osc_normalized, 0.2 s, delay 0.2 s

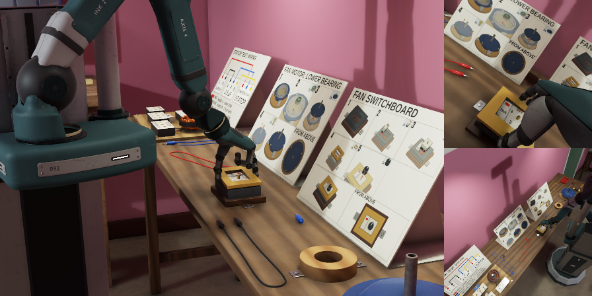R 40 451 60, -19 4 -98, 26 97 -1, 56, tips 15 0 124, 15 97 126, 6 45 63. Base. Camera 1285 -342 509, -83 50 -25, 52 85 -3

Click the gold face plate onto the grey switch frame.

[0.001, 0.003, -0.010, 0.000, 0.000, 0.000, 0.15, 0.001, 0.027, -0.004, 0.006, -0.031, 0.000, 0.000, 0.000, 0.000, 0.000, 0.000, 0.000]
